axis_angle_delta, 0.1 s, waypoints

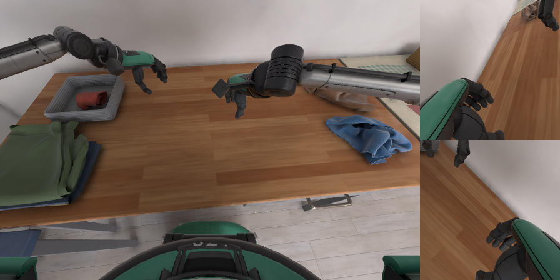R 480 -72 928, 8 1 -100, 96 29 8, 50, tips 15 15 125, 21 79 125, 4 79 125, -13 80 122, -28 82 110. L 578 183 934, 14 -12 -98, -73 66 -18, 50, tips 15 -15 124, 21 -79 126, 4 -79 125, -12 -80 122, -27 -82 109. Base. Head 0 49. Camera 138 2 1266, 55 0 -84, 0 -100 0

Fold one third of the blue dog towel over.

right position: 0.0 -0.1 0.0; rotation: -0.01 -0.94 0.33 0.7; gripper: 5.0; thumb: 0.0 0.0 0.0; index: 0.0 0.0 0.0; ring: 0.0 0.0 0.0; little: 0.0 -0.1 0.0
left position: 0.0 -0.1 0.0; rotation: 0.97 -0.20 0.12 0.1; gripper: 4.9; thumb: 0.0 -0.1 0.0; index: 0.0 0.0 0.0; middle: 0.0 0.0 0.0; ring: 0.0 0.0 0.0; little: 0.0 -0.1 0.0
base: -0.1 -0.5 0.0
head: -0.1 -0.1
